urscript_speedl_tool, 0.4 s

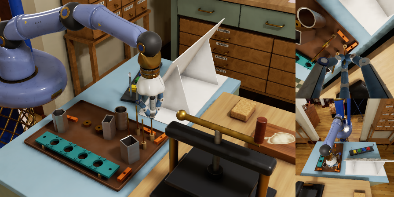R -13 739 1002, 0 100 0, 93 0 -37, 1, tips 0 -9 146, 7 4 146, -7 4 146. Base. Camera 1660, -2 56 83, 100 3 0

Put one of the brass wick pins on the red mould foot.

speedl(in_tool([0.016, -0.022, -0.119, 0.00, 0.00, 0.00]), a=5)
rq_move(255)
set_thumb([0.000, 0.000, 0.000])
set_index([0.000, 0.000, 0.000])
set_middle([0.000, 0.000, 0.000])
set_base([0.000, 0.000, 0.000])
